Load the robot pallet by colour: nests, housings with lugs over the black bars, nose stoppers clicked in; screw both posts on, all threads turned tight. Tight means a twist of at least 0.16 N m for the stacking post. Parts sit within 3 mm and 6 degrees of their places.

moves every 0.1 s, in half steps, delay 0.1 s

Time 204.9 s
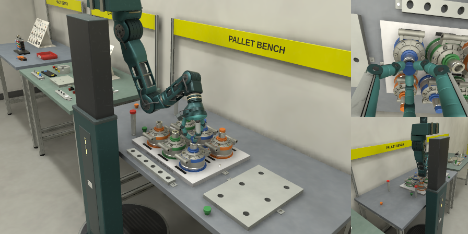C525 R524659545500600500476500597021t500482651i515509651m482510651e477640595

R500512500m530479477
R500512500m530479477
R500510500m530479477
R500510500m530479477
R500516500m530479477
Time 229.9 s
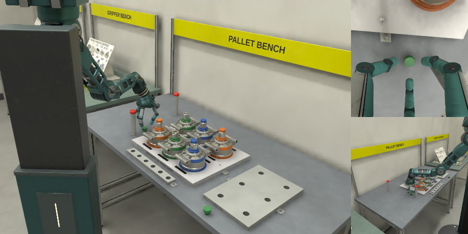C525 R465684632493600495403492477055t500464652i531518652m469518652e426618571

R499520497t500505500
R499522497t500505500i496498500m504498500
R500522500t500505500i496498500m504498500
R500520500t500505500i496498500m504498500
R500514500t500505500i496498500m504498500
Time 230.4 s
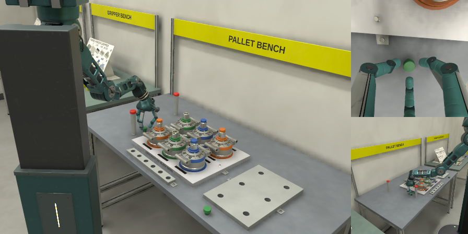C525 R465689632493600495403492477043t500471652i526515652m474515652e427617571

R500508500t500505500i496498500m504498500
Rt500505500i496498500m504498500
Rt500505500i496498500m504498500
Rt500505500i496498500m504498500
Rt500505500i496498500m504498500
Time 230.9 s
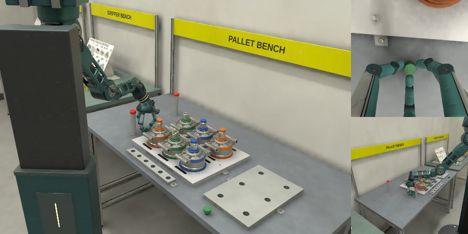C525 R465691632493600495403492477030t500479652i521512652m479512652e427617572

Rt500505500i496497500m504498500
Rt500501499i498499499m501499499
Rt500505498i493496497m506496497
Rt500509495i488493494m512493494
Rt500511495i486492493m514492493
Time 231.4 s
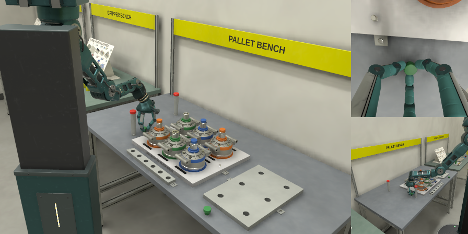C525 R465691632493600495403492477024t500482653i519511653m482511652e427617572

hold
R500498500
R500490500
R500478500
R500460500
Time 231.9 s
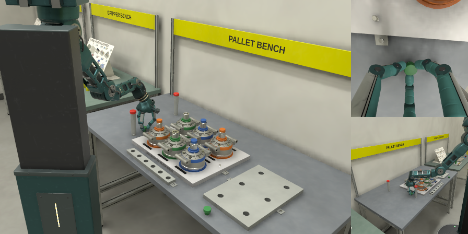C525 R465690632493600495403492477022t500483652i518510652m482510652e427617571

R503444499
R515430497499498502500
R533426494499496502500
R559428489500496500500
R580434485500494500500
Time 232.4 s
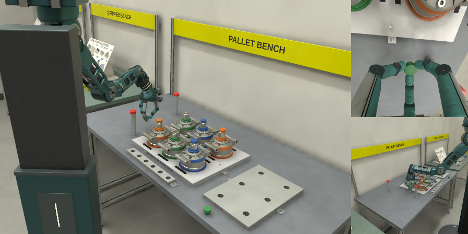C525 R472671631493600495403492475022t500483652i518510652m482510652e430617570

R592440483500492500500
R598450481500490500500
R599458480500490500500
R600460481500492500500
R598466481500492500500
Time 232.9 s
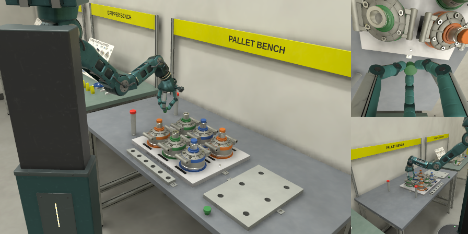C525 R496659626493600495406492468022t500483652i518510652m482510652e442611571

R595470482500492500500
R582480484501492498500
R567490487501494498500
R546504491498496499500
R528514495
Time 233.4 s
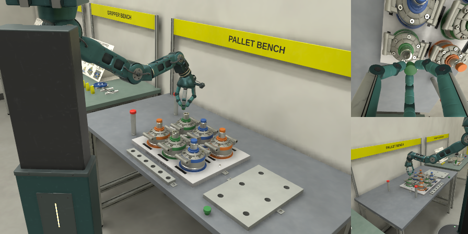C525 R519654622493600494408491462022t500483652i518510652m482510652e459595573

R513518498501498498500
R503518499
hold
R500504500
hold
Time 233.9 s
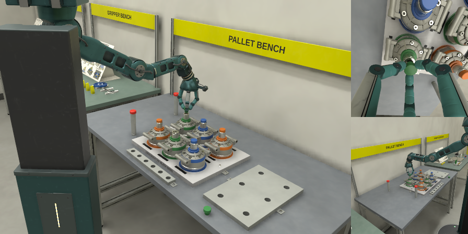C525 R521657621494600494408492461022t500483652i518510652m482510652e460594573

hold
Rt500513494i483490491m516491492
R497502501t500521488i473484482m526485483
R497506501t500526484i467481475m532482476
R498508499m532482476
R500508500m532482476
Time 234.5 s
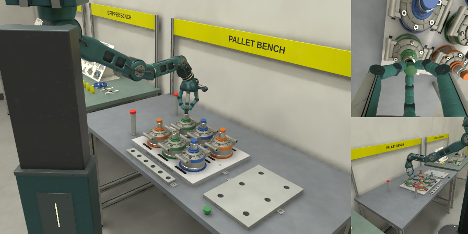C525 R520658621494600494408492461021t500484651i517510652m483510651e460594573

R500510500
R500510500
R500510500
R500510500
R498512499
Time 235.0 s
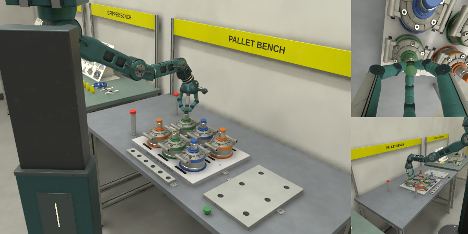C525 R520661621494600494408492461021t500484651i517510652m483510651e460594573

R500512500
R500512500
R498514499
R500520500
R500524500
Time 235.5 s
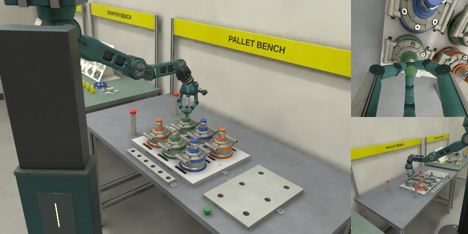C525 R520662621494600494408493461020t500485651i518510651m483510651e460593574

R498528499
R498532499
R500536500
R500540500
R498542499
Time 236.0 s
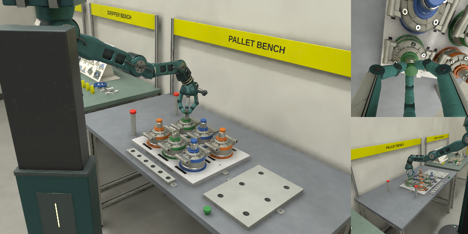C525 R521663621495600495408493461020t500485651i518510651m483510650e462589575

R508508507499500502500
hold
hold
hold
hold
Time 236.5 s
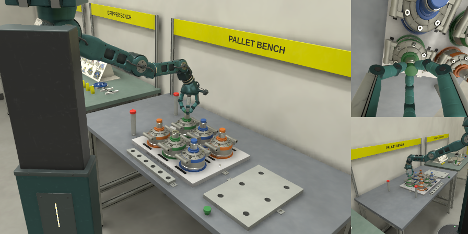C525 R521662622494600494408493460020t500485651i518510651m483510651e462590575

hold
R504510505
R503508504t500513494i482490491m518490491
R503506504t500499500i499500500m501500500
Ri501500500m499500500
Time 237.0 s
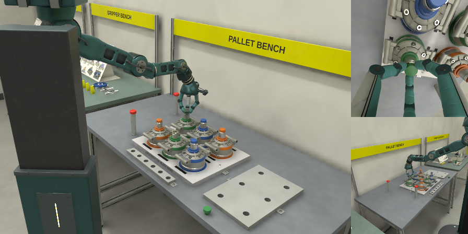C525 R521662622494600494408493461021t500485651i518510651m483510651e461590575

R503506502t500498500i501500500m499501500
R503502502t500498500i500500499m499501500
R502498501t500497500i500500499m499501499
R501484498t500489501i506504500m492504500
R502466492500502500500t500483501i513507500m487508500
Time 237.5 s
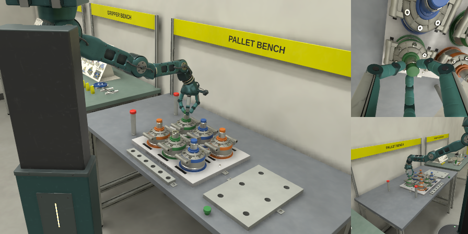C525 R522662622494600494408492461029t500481651i522513652m480512651e461591575

R508460477500504500500t500485501m489506501
R515470453498508499500i506504501m494503501
R523484430499512497500i501500500
R529494411501516498500t500499500
R531502400500520500500t500499500
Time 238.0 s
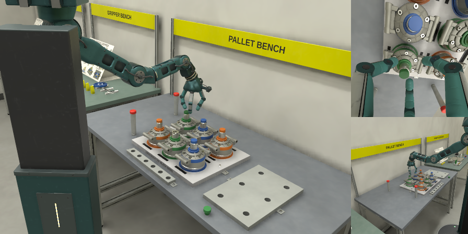C525 R527655608496600495405494469056t500465652i532519652m468518652e460601565

R531508396498520499500
R527512394499520497500
R525514395501520498500
R523516394500520500500
R521518393498520499500
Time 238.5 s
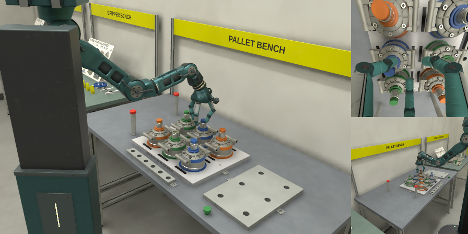C525 R534658579496600497401496488057t500464652i532519652m468518652e461610550

R519520393499520497500
R516518394499520497500
R514518393499520497500
R511518391499518497500
R508518392501518498500
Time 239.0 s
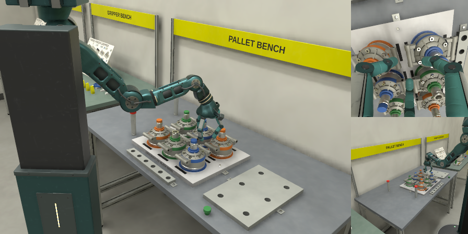C525 R538663550498600497400498506057t500464652i532519652m468518652e459616537

R505518393500520500500
R502518394498520499500
R501520393499520497500
R499518392501520498500
R496518392501520498500
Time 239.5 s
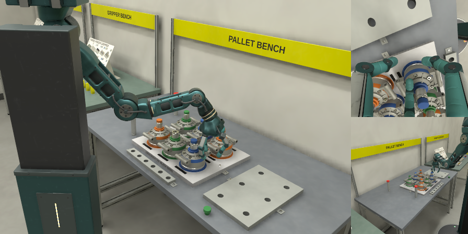C525 R539668520498600499403499525057t500464652i532519652m468518652e458618524

R492520392499520497500
R489522393498520499500
R489524393500520500500
R488524395501520498500
R484528402499518497500
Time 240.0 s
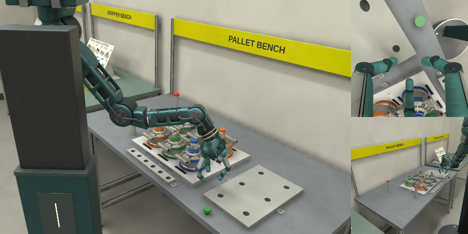C525 R536674491499600500410499543057t500464652i532519652m469518652e457618513

R484532411499516497500
R486532428498512499500
R490532448500508500500
R493530468500506500500
R497524485
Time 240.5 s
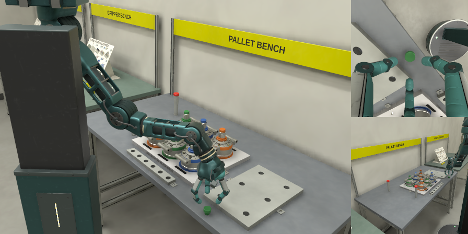C525 R533682474499600501414499552057t500464652i532519652m469518652e457616506

R498514495
hold
hold
hold
R500500500
R501504498t500505500i496498500m504498500
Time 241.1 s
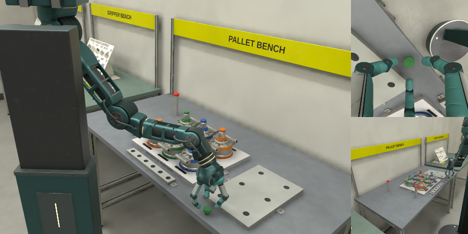C525 R533684473500600500415500552057t500464652i532519652m469518652e457616505

R502508497
R502512497m504498500
R501518498t500504500i496498500m504498500
R500522500t500504500m504498500
R499520502t500504500i496498500m504498500
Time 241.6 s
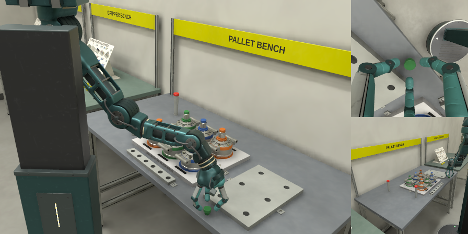C525 R533687472500600500415500552047t500469652i528516652m473516652e458615504

R500514500t500504500i496498500m504498500
R502510501t500504500m504498500
Rt500504500i496498500m504498500
Rt500504500i496498500m504498500
Rt500504500m504498500
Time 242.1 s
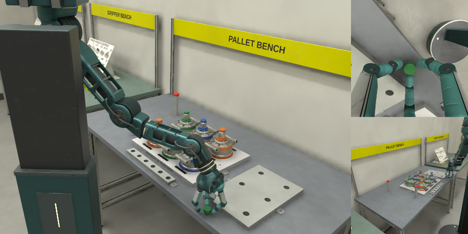C525 R533691472500600500415500552034t500476652i523513652m478513652e460613504

Rt500504500i496498500m504498500
Rt500504500i496498500m504498500
Rt500504500m504497500
Rt500502499i498499499m503498498
Rt500505497i492496496m508495495
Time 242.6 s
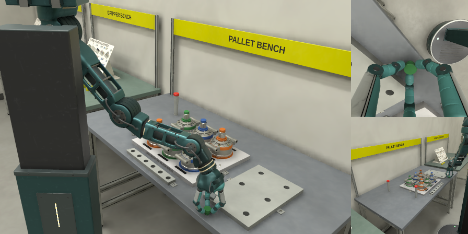C525 R533691472500600500415500552025t500481653i519511653m482510653e459614504

Rt500509495i487493493m513493492
Rt500510495i487492493m513492493
hold
R500496500t500509496
R498486499
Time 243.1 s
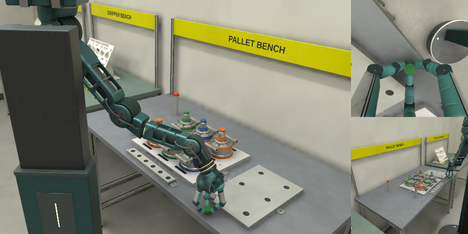C525 R533691472500600500415500552023t500481651i518511652m484510652e459614504

R498470499
R500454500
R498440508
R494434519500500500500
R489436540
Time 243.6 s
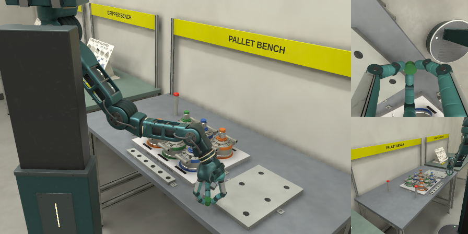C525 R533679473500600500415500553023t500481651i518511652m484510652e457616505

R483442564
R476450583499498502500
R474460595502496501500
R472468599502496501500
R472476599
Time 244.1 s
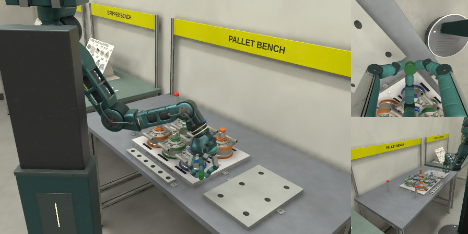C525 R527665496501600500414501551023t500481651i518511652m484510652e448624516

R473478602501498503500
R472480603
R473480602502498501500
R473478602500496500500
R471478601
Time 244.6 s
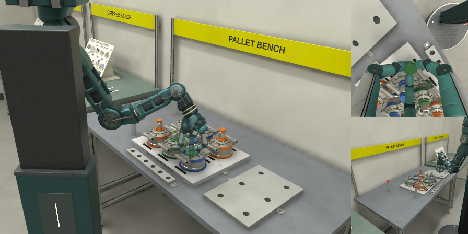C525 R519659524501600500413501549023t500481651i518511652m484510652e443627527

R471480601501498503500
R473480602501498503500
R473482602502496501500
R474484600
R473486597500498500500
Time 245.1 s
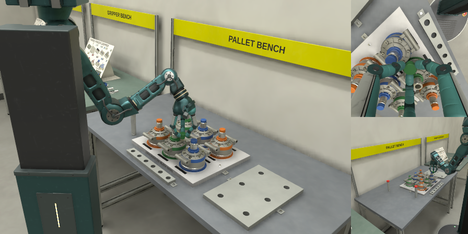C525 R511654551500600500412500547023t500481651i518511652m484510652e441626537

R474492587500498500500
R479498573502498501500
R485506556
R488514537
R494518519
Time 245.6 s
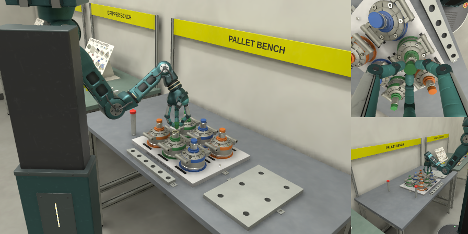C525 R506653568500600500411500546023t500481651i518511652m484510652e441625544

R499518506
R499514502500498500500
hold
hold
Ri487492493m512494494
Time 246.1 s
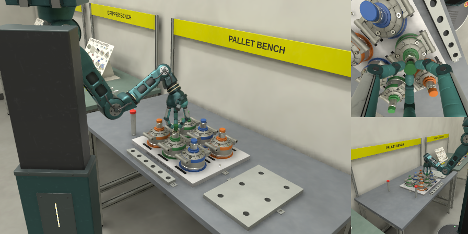C525 R506657570500600500411500545023t500481651i518511652m484510652e439625545

hold
R498502499t500516492i479487487m520489488
R497504498t500525486i469482478m531483479
R497506498t500526485i468481476m532482477
R498508499i468481476
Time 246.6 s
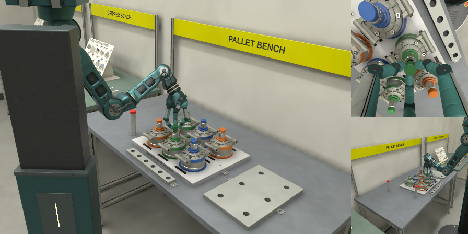C525 R505658570500600500411500545021t500483651i518510651m484509651e439626545

R500510500i468481476
R500510500i468481476
R500510500
R500512500
R500512500
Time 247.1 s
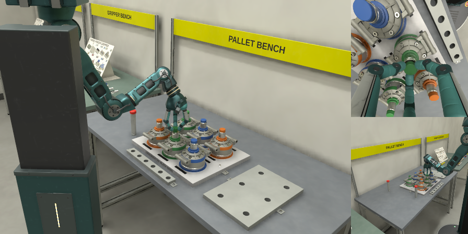C525 R505660570500600500411500545021t500483651i518510651m484509651e438626544

R500512500
R500510500
R500512500
R500516500
R500520500
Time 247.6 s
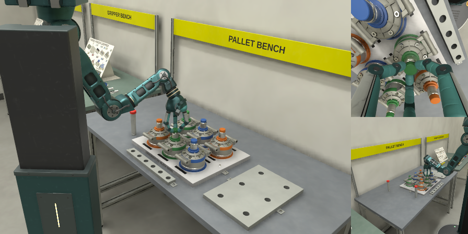C525 R505662570501600500411501545021t500483651i518510651m484509651e438626544

R500526500
R499530502i468482478m531482477
R499532502
R498536499
R498542499
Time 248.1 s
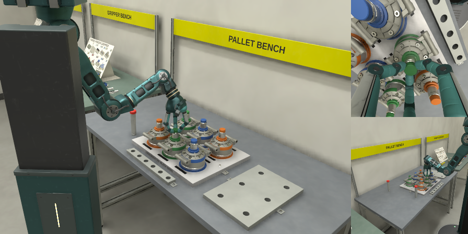C525 R506662570502600500411501545021t500483651i518510650m485509651e437626544

R505504503499500502500
hold
R507506504
hold
hold
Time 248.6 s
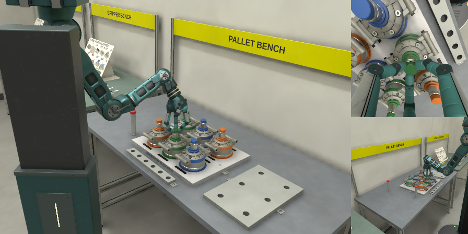C525 R506662570501600500411501545021t500483651i518511651m485509651e438626544

R502506501
Rt500513494i482490491m517490490
R502502501t500499500i499500500m501500500
Ri501500500m499500500
R502502501t500499500m499501500
R502500501t500499500i501501500m499501500
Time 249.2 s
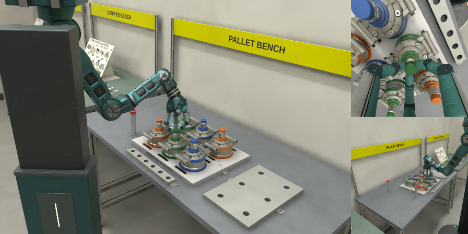C525 R506662570501600500411501545024t500481651i520512651m483510651e438626544

R502498501t500498500i501501500m498501500
R498484503t500489500i508505500m491505500
R492462507500498500500t500483501i515509501m486508501
R480454519500492500500t500483501i515509501m485509501
R463466537500484500500t500489501i508505501
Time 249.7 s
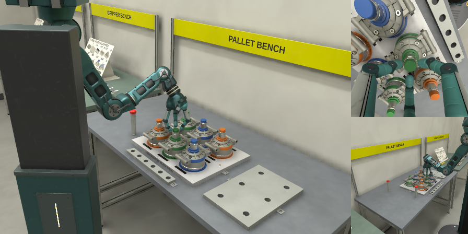C525 R505657571501600500410501544049t500468652i530518652m473516652e438626545

R444480556500476500500i502501500
R428492567500470500500t500498500
R421498575499468502500t500499500
R418500576499468502500
R420500577500468500500
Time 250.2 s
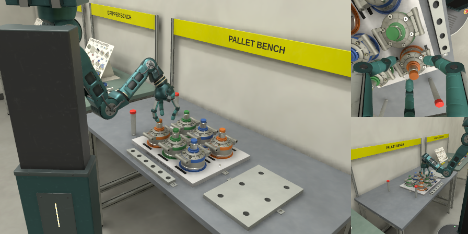C525 R490653586501600500403501523064t500460652i535520652m466520652e431627549

R420500577502466501500
R419502579501466503500
R420504577501466503500
R424504574501468503500
R430504568502472501500
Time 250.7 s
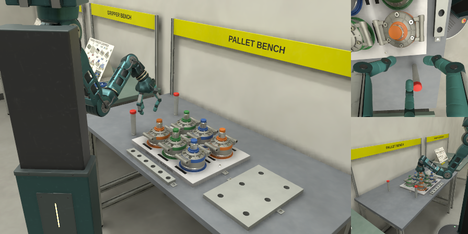C525 R466653609501600500401501488064t500460652i535520652m466520652e421627556

R440506558500476500500
R451508546500480500500
R465508533502486501500
R480508519501492503500
R491506509501496503500
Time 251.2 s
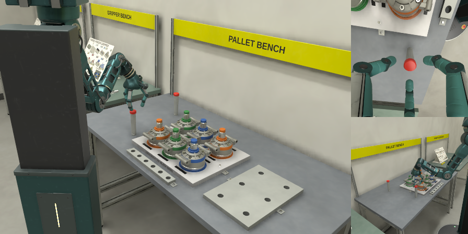C525 R453655622501600500404501471064t500460652i535520652m466520652e418626560

R498504503
hold
hold
hold
R500508500t500505500i496498500m504498500
R500520500
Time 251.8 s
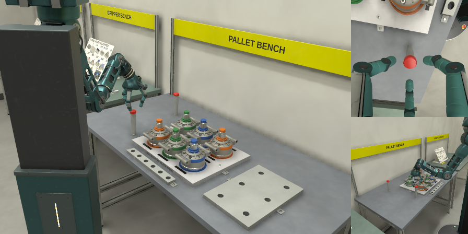C525 R452656623500600500405500469064t500460652i535520652m466520652e417626560

R500536500t500505500i496498500m504498500
R499548497t500505500i496498500m504498500
R499558497t500505500i496498500m504498500
R500558500t500505500i496498500m504498500
R500552500t500505500i496498500m504498500
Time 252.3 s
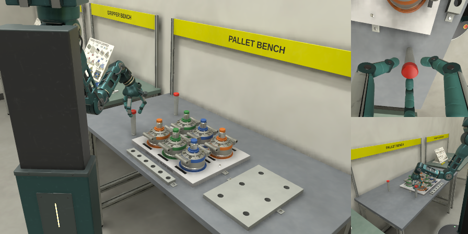C525 R452667623500600500405500469050t500468652i530517652m471517652e416627557

R500542500t500505500i496498500m504498500
R500528500t500505500i496498500m504498500
R500516500t500505500i496498500m504498500
Rt500505500i496498500m504498500
R500502500t500505500i496498500m504498500
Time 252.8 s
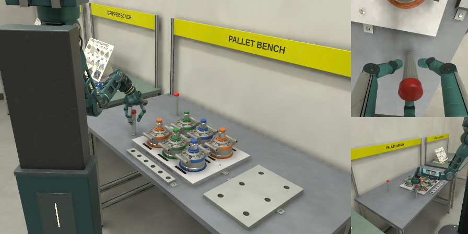C525 R452677623500600500405500469035t500476652i524514652m477513652e416628555

Rt500505500i496498500m504498500
Rt500505500i496498500m504498500
Rt500505500i496498500m504498500
Rt500499500i496498500m504498500
Rt500498500i499500500m504498500
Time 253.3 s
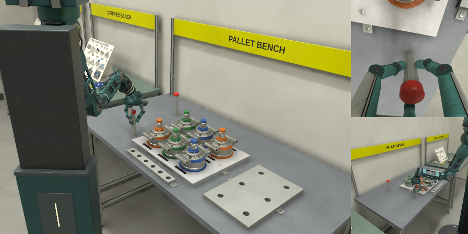C525 R452677623500600500405500469024t500483653i519511652m482511652e416628555

Rt500506497i494497497m506497497
Rt500516493i483490490m516491490
Rt500519491i479488487m520488487
Rt500516492i479488488
hold
